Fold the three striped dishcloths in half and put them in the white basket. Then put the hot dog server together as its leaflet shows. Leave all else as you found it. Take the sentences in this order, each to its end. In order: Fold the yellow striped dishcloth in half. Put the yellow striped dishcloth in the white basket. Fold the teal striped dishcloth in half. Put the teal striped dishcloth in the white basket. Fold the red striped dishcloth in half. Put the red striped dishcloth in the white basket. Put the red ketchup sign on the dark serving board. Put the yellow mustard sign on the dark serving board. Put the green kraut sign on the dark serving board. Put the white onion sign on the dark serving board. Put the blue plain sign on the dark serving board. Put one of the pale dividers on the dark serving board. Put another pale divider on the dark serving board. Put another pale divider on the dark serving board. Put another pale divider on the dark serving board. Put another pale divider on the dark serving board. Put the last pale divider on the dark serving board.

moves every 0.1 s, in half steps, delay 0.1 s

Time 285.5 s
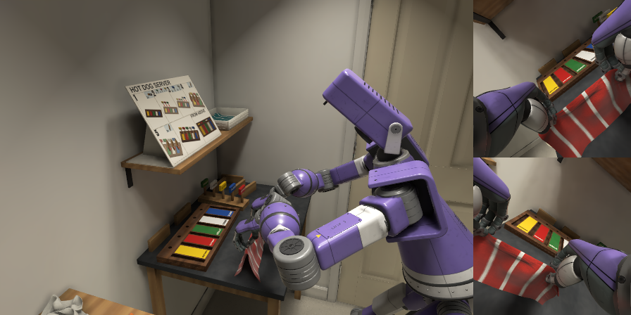C519 R519665517497600501408497539000t517546624i521561625m504553626r487552622e596639558 L505664479497600501592503462000t518449619i521435624m504442623r487439622e530614393

R498428505502500505500 L501432508502500505500
R497428508503500507500 L502430510503500507500e490468511
R499430512503498507500 L504432514503500507500
R498430516503498507500 L506430517503500507500
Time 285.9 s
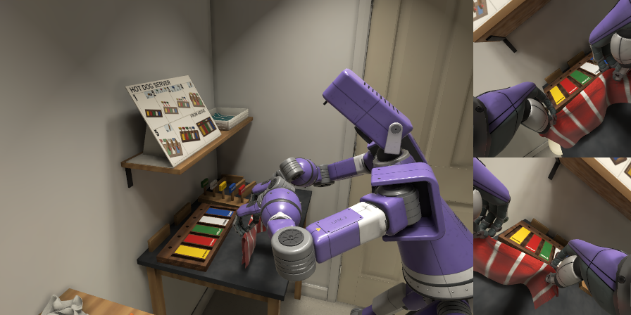C519 R518647519491600504408490539000t517546624i521561625m504553626r487552622e592632559 L505647482492600504592509462000t518449619i521435624m504442623r487439622e527607395

R500430520503498507500e493464519 L505430520503500507500
R500430524503498507500 L505432522501502508500
R502432528503496507500 L505432526502502510500
R502432530504496509500 L506430528504502509500
